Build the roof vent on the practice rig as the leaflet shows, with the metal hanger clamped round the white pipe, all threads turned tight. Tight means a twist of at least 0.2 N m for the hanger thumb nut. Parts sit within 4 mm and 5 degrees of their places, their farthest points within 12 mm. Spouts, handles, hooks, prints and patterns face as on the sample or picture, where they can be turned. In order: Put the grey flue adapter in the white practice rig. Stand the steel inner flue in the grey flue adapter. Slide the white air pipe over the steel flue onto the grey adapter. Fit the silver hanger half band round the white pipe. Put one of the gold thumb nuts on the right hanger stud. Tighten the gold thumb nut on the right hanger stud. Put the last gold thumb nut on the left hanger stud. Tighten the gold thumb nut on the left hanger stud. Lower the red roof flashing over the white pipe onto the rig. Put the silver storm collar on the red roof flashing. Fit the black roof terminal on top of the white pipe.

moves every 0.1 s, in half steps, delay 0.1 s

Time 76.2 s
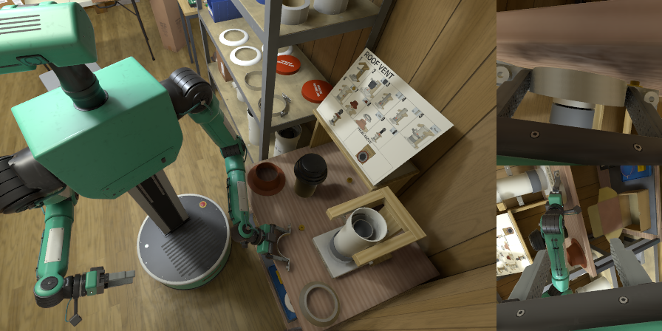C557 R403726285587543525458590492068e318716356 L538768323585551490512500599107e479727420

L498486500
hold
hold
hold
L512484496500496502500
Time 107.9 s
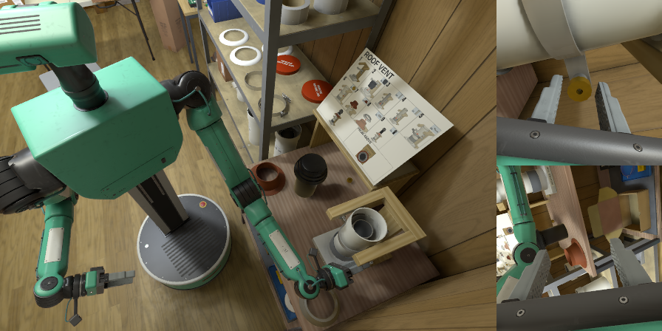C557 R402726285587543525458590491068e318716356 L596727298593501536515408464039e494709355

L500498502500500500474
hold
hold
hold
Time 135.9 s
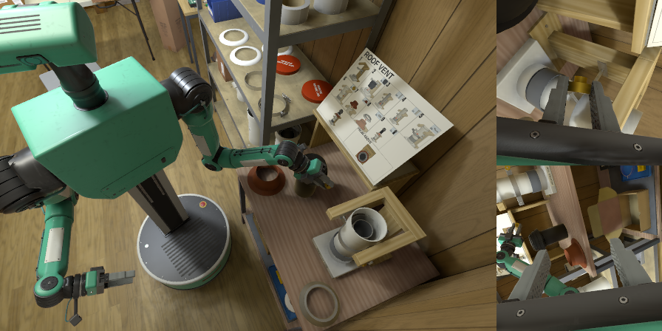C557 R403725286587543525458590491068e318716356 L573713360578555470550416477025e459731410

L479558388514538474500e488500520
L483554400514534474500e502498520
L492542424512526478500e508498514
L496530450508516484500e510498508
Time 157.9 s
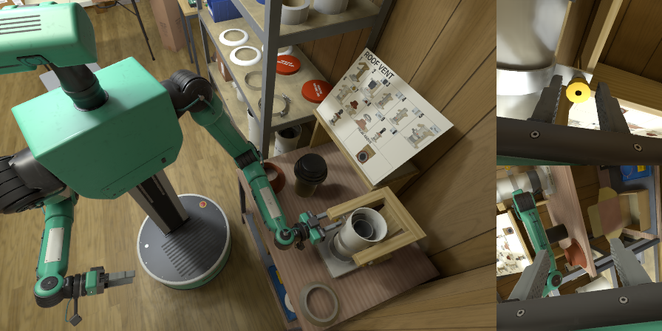C557 R403725286587543525458590491068e318716356 L581727338593500537465525590038e494723404

L498498502398500463500
L498498502396500461500
L500498502396498461500e484506488
L500498500398498461500
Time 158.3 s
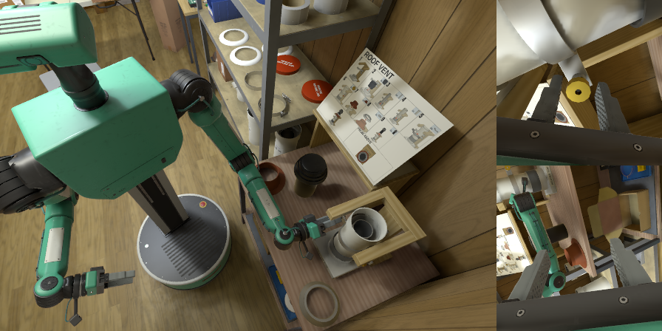C557 R403725286587543525458590491068e318716356 L581727338593500536482587545038e488725402

L498498500398500461500
L498498502398500461500
L498498502398500461500
L498498502396500463500
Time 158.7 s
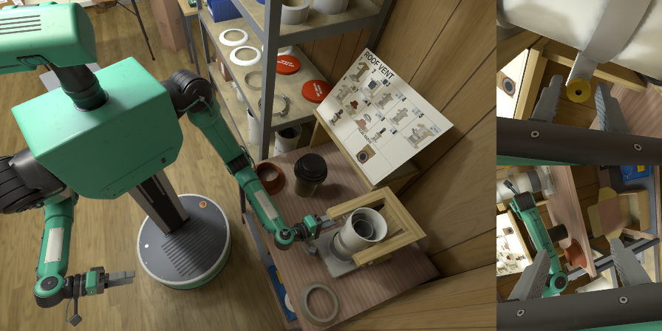C557 R403726285587543525458590491068e318716356 L581727338593500537511596473038e485726399

L498498500396500463500
L500498500398500461500
L500498500398500461500e490502492
L498498502398500461500
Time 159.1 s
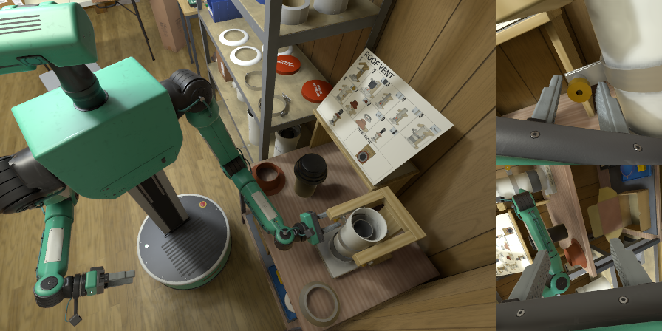C557 R402725286587543525458590491068e318716356 L581727338593500537533545417038e480728397

L498498502398500461500
L498498502396500461500
L498498500396500461500
L498498500398500461500
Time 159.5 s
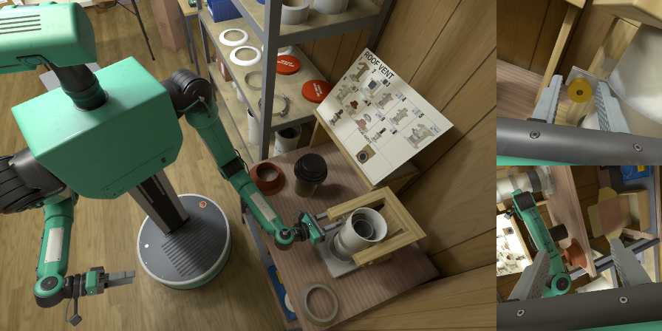C557 R403725286587543525458590491068e318716356 L581727338593500537535467412038e477728395

L500498502398500463500
L500498502398500463500e494502496
L498498502404500463500
L498498502438500476500
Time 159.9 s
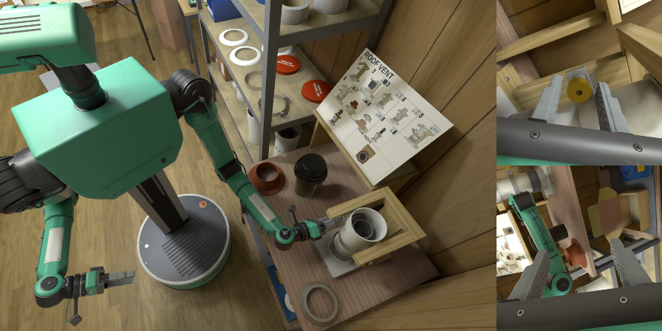C557 R402726285587543525458590492068e318716356 L581727338593500537515409462038e475729393

hold
hold
hold
L500500502500500500474
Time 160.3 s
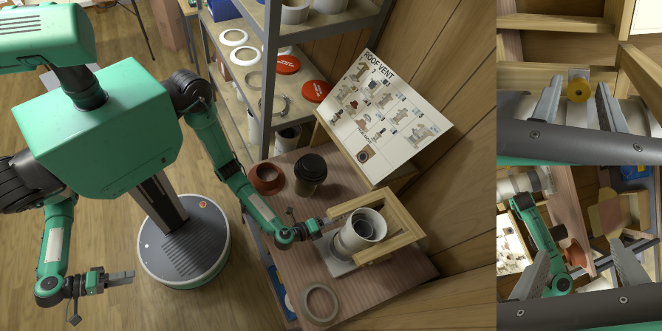C557 R402725285587543525458590491068e318716356 L581726338593500537505401488038e474729393

hold
hold
hold
L500498502522500508500
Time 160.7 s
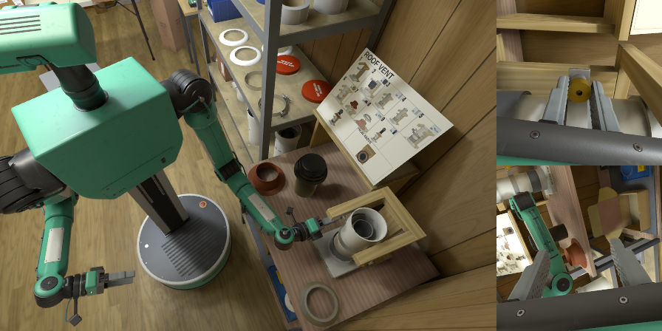C557 R402725285587543525458590491068e318716356 L581727338593500537505401488025e474729393

L500498502562500524500
L500498502592500533500
L500498502600500537500
L500498502600500537500
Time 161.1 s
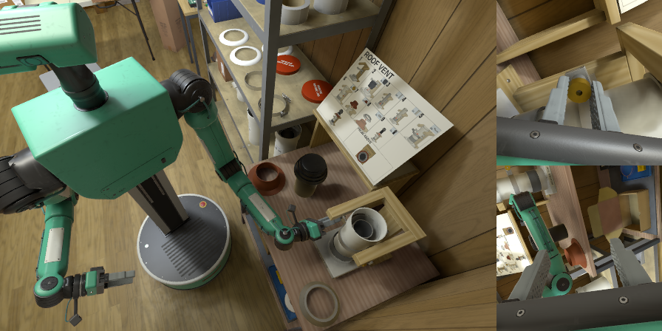C557 R402726285587543525458590491068e318716356 L581727338593500537522420444025e475729394

L500498502602500537500e518496512
L498500502602500539500
L498500502602502539500
L498500502602502539500
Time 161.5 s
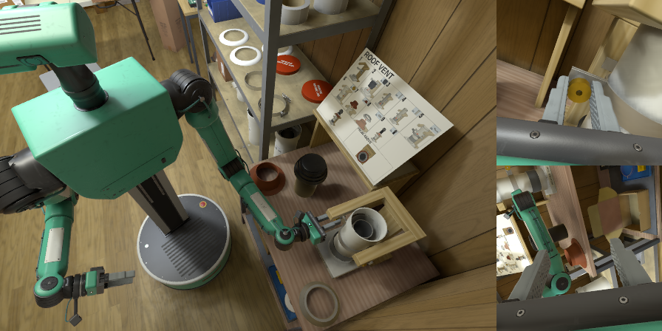C557 R403725285587543525458590491068e318716356 L581726338593500537537487408025e478728395

L498500502602500537500
L498500502602500537500
L498500502600500539500e520494512
L498500502600500539500
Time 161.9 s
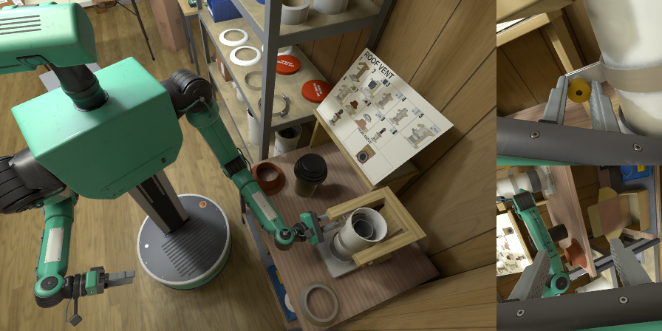C557 R402726285587543525458590491068e318716356 L581726338593500537529562427024e481728397

L498500502602500539500
L498500502602500539500
L498500502602500539500
L498500502602500539500
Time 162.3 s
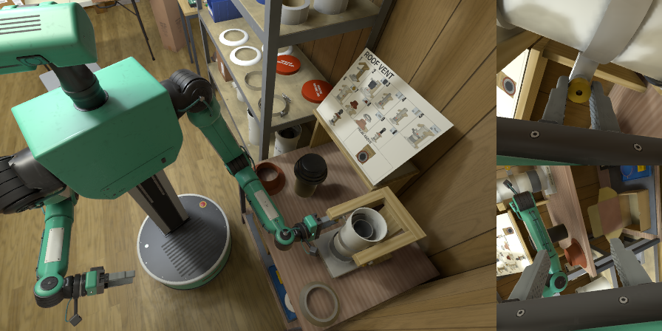C557 R403726286587543525458590491068e318716356 L581726338593500537504600491024e485726399

L498500502600500539500
L498500502600500539500e526490514
L498500502602500539500
L498498502602500539500
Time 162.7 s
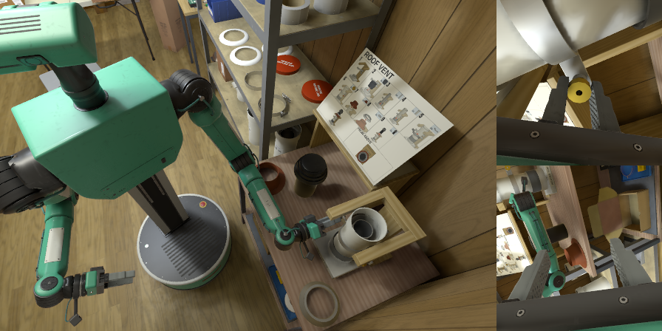C557 R403726285587543525458590492068e318716356 L581727338593500537476576560024e490725402

L498498502600500539500
L498498502600500539500
L498498502602500539500
L498498502602500539500
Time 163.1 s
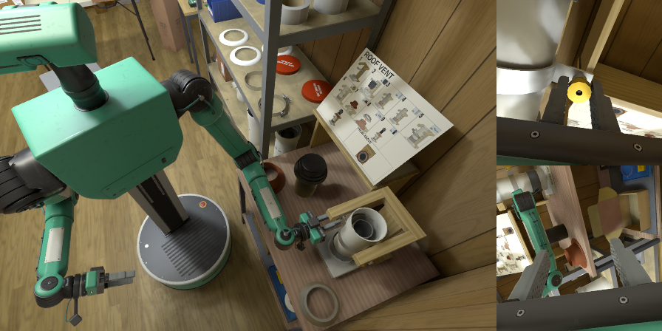C557 R403725285587543525458590492068e318716356 L581727338593500537463507593024e495722404

L498498502602500539500
L498500502600500539500
L498500502600500537500
L498500502602500539500e536480510
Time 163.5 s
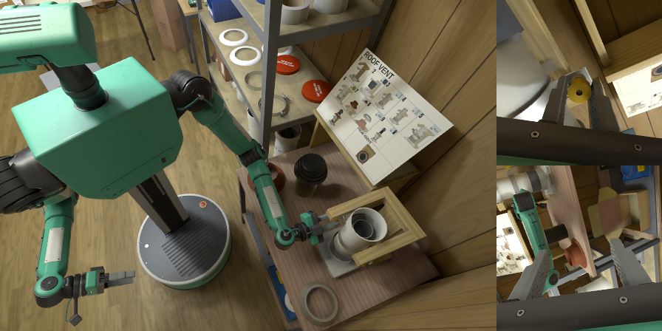C557 R403725286587543525458590491068e318716356 L581726338593500537472433569024e500720406

L498500502602500539500
L498500502580500529500
L498500502540500516500
hold
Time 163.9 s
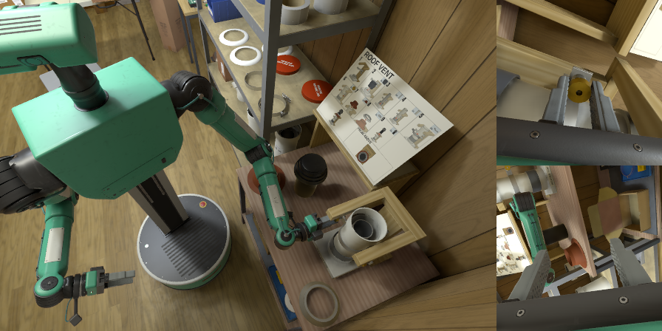C557 R403725286587543525458590492068e318716356 L581726338593500537494401515024e507716407

hold
L498498502500500500500
hold
hold
hold
L498498502500500500500
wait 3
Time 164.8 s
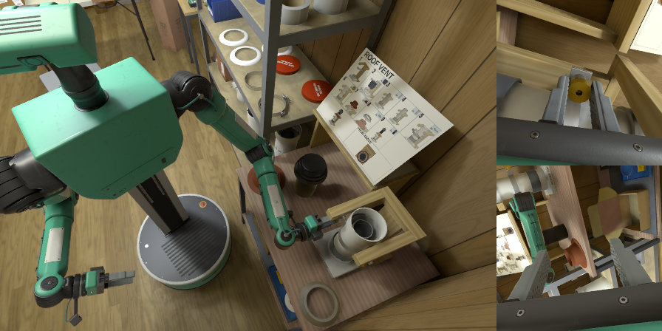C557 R403725286587543525458590491068e318716356 L581726338593500537495401512024e507715407

L498498502498500500514
L498498502494500498500
L498498502488500496500
L500500500480500492500
L500498500468500488500
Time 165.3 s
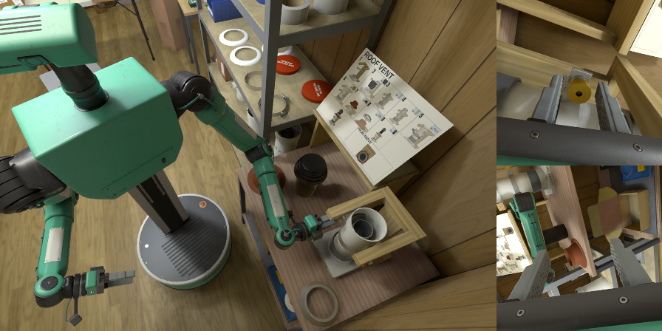C557 R403725286587543525458590491068e318716356 L581726339593500537494401516038e507716408

L498498500440500476500
L498498500410500467500
L498498500396500461500
L498496502394500459500
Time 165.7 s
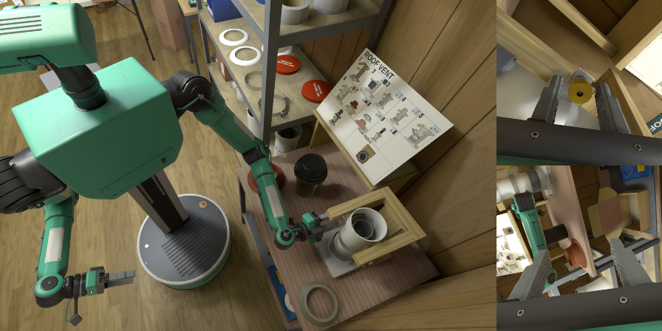C557 R403725286587543525458590491068e318716356 L581727338593500537482413547038e503718407

L498498500394500459500
L498498500394500461500
L498498502394500461500
L498498502394500459500
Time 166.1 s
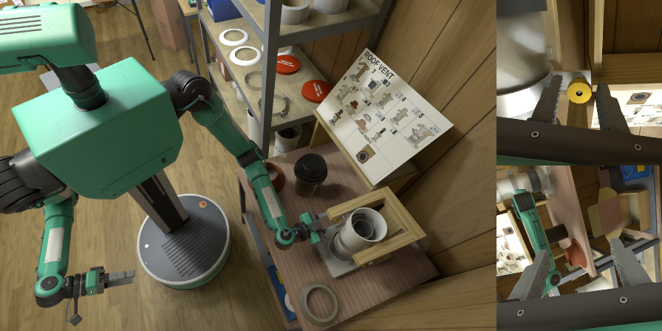C557 R403725286587543525458590491068e318716356 L582727338593500537464489593038e497722405

L498498502394498459500
L498500500394498461500
L500498500394500461500
L498496500394500459500e482508492
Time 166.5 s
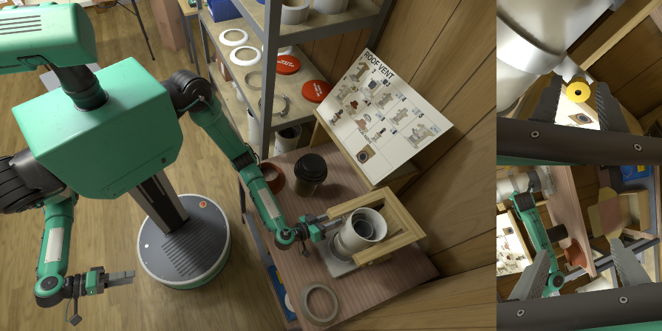C557 R403725286587543525458590491068e318716356 L581727338593500537472566569038e490724402

L498496502394500459500
L498498502394500459500
L500500502394500461500
L498500500394500461500
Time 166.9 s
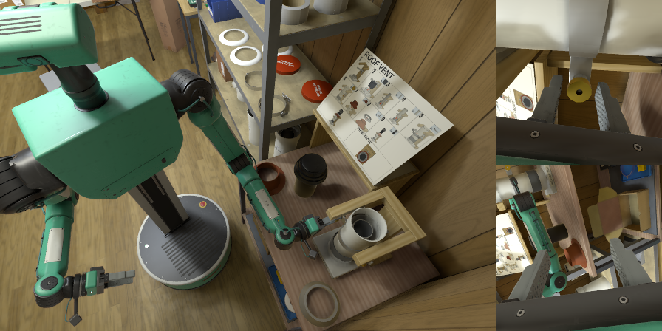C557 R403725286587543525458590491068e318716356 L582726338593500537500600501038e486726400

L498498502394500461500
L498498502394500461500
L498498500392500461500e488502490
L498498500392500459500
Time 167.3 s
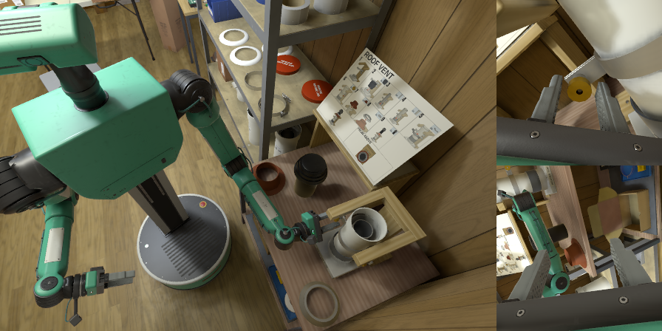C557 R403725285587543525458590491068e318716356 L581727338593500536527568432038e481728398

L500498502394498459500
L500498502394500461500
L500496500394500461500
L498498500394500461500
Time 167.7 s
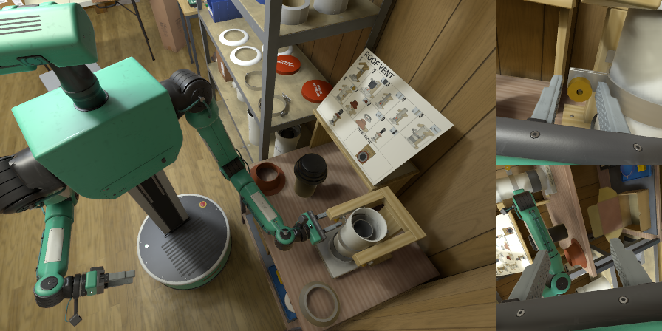C557 R403726285587543525458590491068e318716356 L582727338593500537536491407038e478728396

L498498502394500459500
L498498502394500459500
L498498502394500461500e494502494
L498498502400500463500
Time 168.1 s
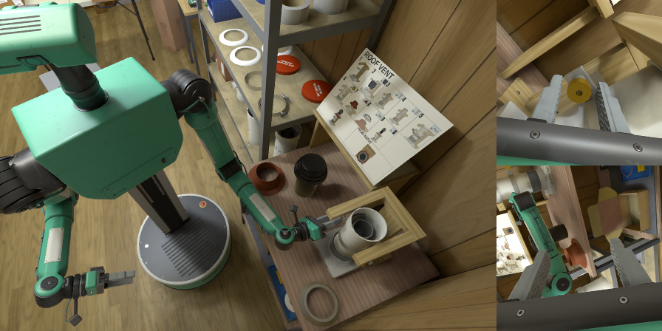C557 R403726286587543525458590491068e318716356 L581727338593500537522420444038e475729393

L500498502436500476500
L500500502476500490500
hold
L498498500
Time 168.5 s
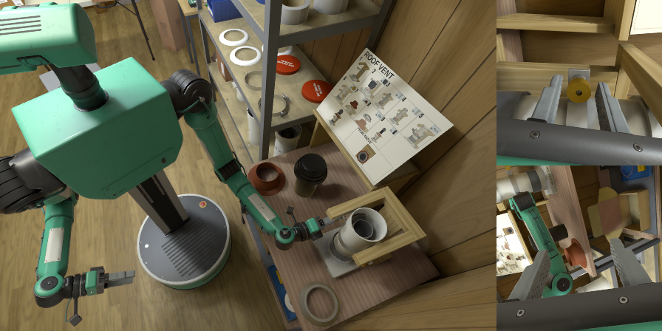C557 R402725286587543525458590492068e318716356 L582727338593500536505401488038e474729393

hold
hold
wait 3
L498498502500500500474
hold
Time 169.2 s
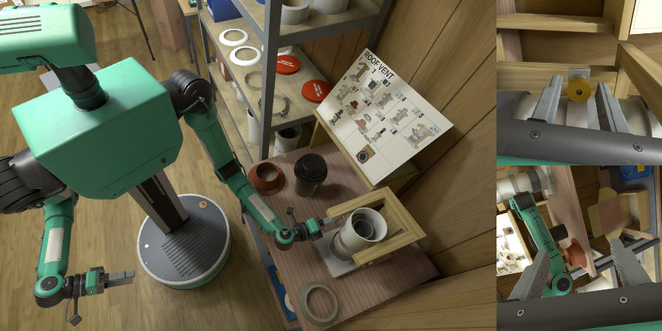C557 R403725285587543525458590491068e318716356 L581727338593500537505401488038e474729393

hold
hold
L498498500522500508500
L498498500564500524500
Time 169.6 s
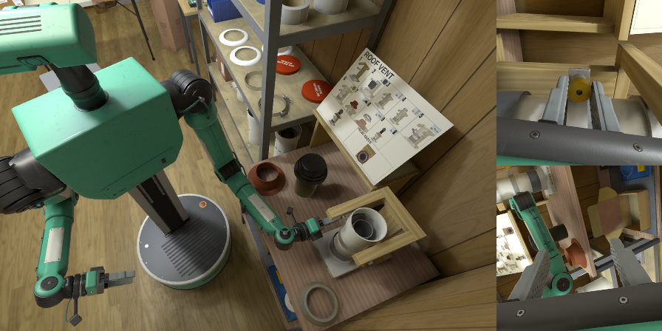C557 R403725285587543525458590491068e318716356 L581727338593500537505401486025e474729393

L498498502594500535500
L498498502604500539500
L498498502606500539500e516496510
L498498502606500539500
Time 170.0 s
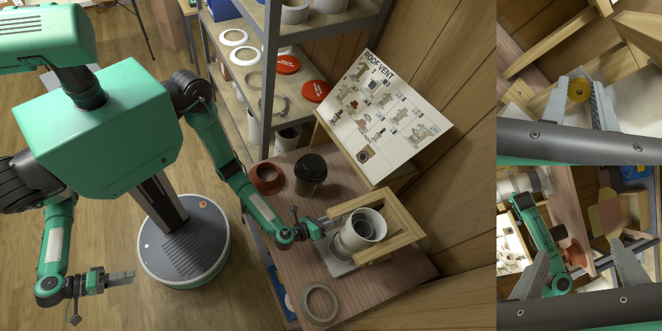C557 R403726285587543525458590491068e318716356 L581727338593500537528436429025e476729394

L498498502604500539500
L498498500604500539500
L498498500606500539500
L498498500606500539500e520496512
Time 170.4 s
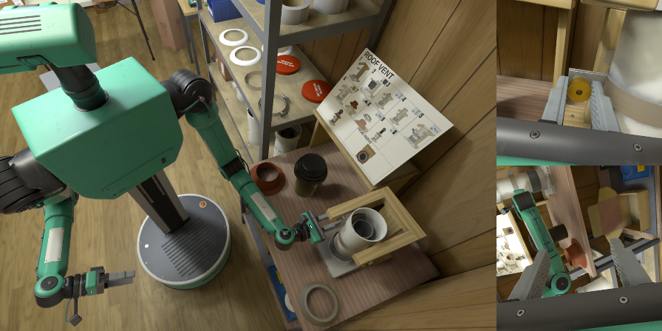C557 R403726286587543525458590491068e318716356 L581727338593500537537512408025e479728396

L498498502606500539500
L498498502606500539500
L498498502604500539500
L498498502604500541500
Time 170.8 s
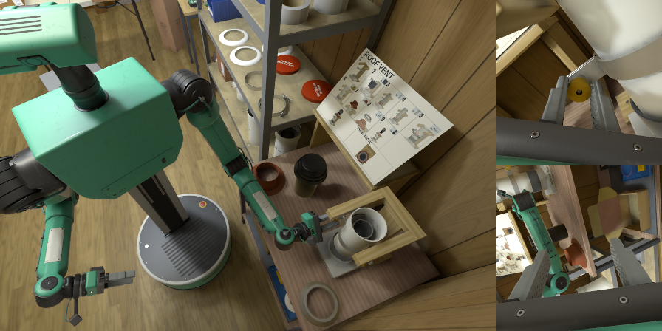C557 R403726285587543525458590492068e318716356 L581727338593500537521582447025e482727398

L498498502606500541500e524492512
L498498500606500541500
L498498502604500539500
L498498502604502539500
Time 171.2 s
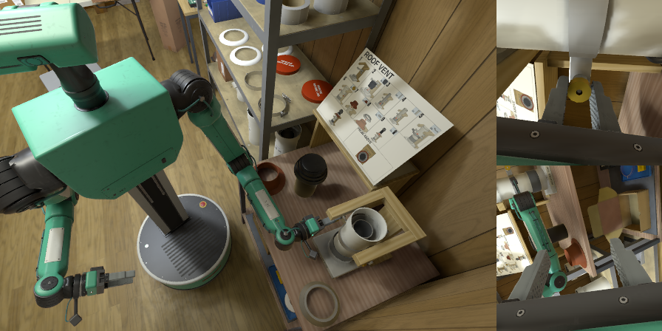C557 R403725286587543525458590491068e318716356 L582726338593500537492598520025e487726400

L498498502604500541500
L498498502606500541500
L498498502606500539500
L498498502604500539500e530486512
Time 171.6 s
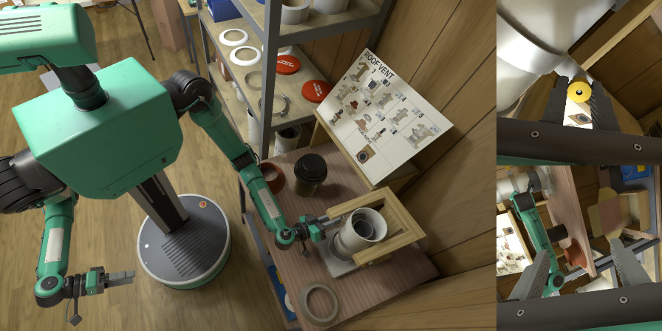C557 R403726286587543525458590491068e318716356 L582726338593500537468550580025e491724402

L498498502604500539500
L498498502606500539500
L498498502606500539500
L498498502606500539500
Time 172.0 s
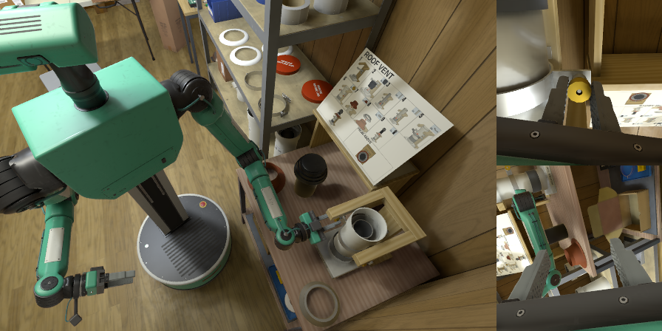C557 R403726286587543525458590491068e318716356 L582726338593500537465470589025e497721405

L498498502606500539500
L498498502604500539500
L498498502582500531500
L498498502542500516500
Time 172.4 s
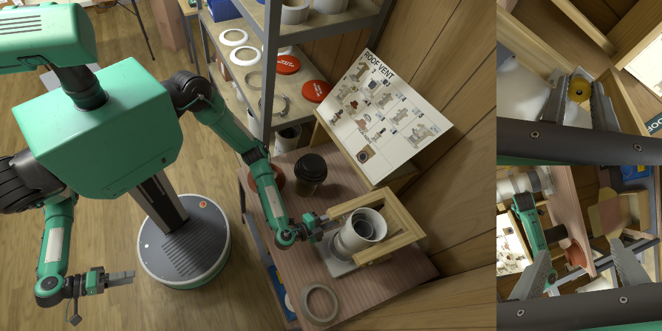C557 R403726286587543525458590491068e318716356 L582726338593500537483411541025e503718406

hold
hold
L498498502500500500500
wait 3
L498498502494500498513
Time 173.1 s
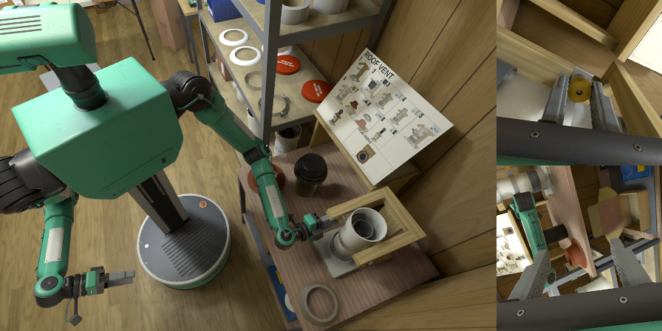C557 R403726286587543525458590491068e318716356 L582726338593500537487406531025e505717407

L498498502490500496500
L498498500480500494500
L500498500468500488500
L500498500444500478500
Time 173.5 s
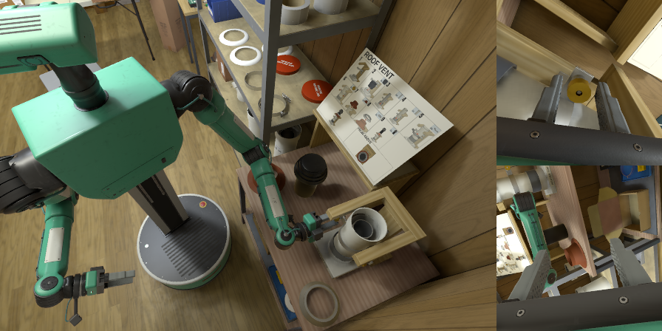C557 R403725286587543525458590491068e318716356 L582727338593500537485408537038e504718407

L498498502422500471500
L498498502410500467500
L498496502408500465500
L498498500408500465500
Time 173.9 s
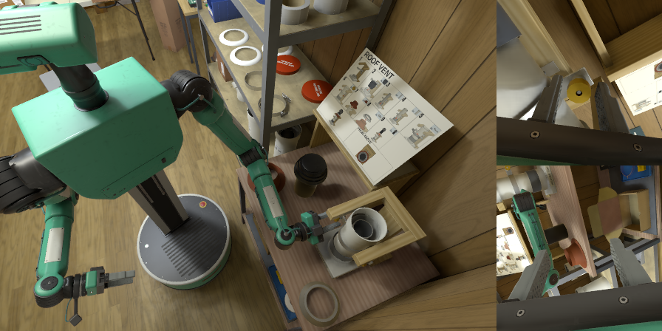C557 R403725286587543525458590491068e318716356 L582727339593501537470443577038e499720406

L498498500408500465500
L498498500408500465500
L498498502408498465500
L498498500406498465500
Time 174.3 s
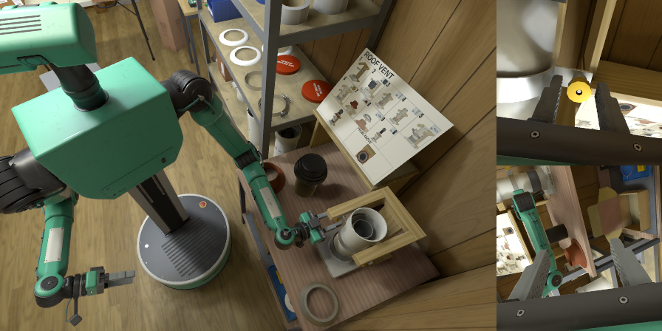C557 R403725286587543525458590491068e318716356 L582726338593500536464512592038e494723404

L498498502406500465500
L498498500408500465500
L498498502408500465500
L500498500408500465500e486504492
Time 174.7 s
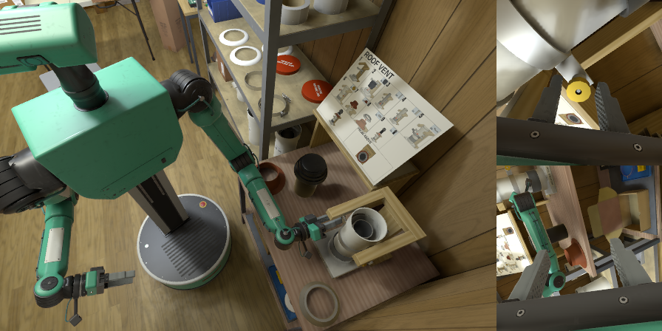C557 R403725286587543525458590491068e318716356 L581727338593500537476575561038e489725402

L498498502414500467500
L500498502444500480500
hold
hold
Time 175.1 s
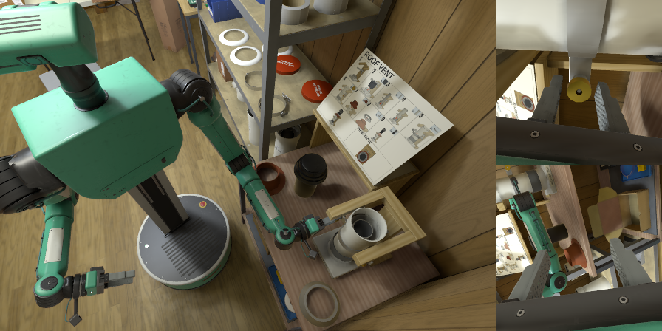C557 R403726285587543525458590491068e318716356 L582727338593500536496599510038e486726400

hold
hold
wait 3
L498498502500500498474
hold
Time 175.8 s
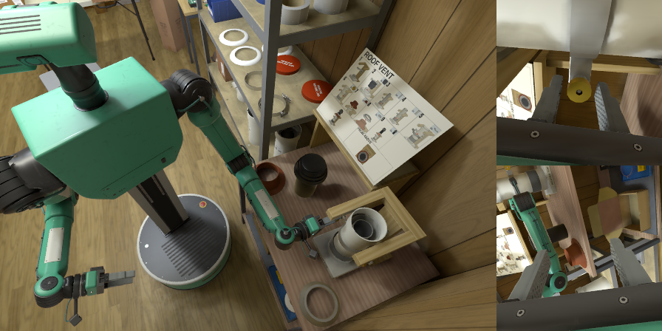C557 R403725286587543525458590491068e318716356 L582726338593500536496600509036e486726400

hold
hold
L498500502518500508500
L498500502550500520500
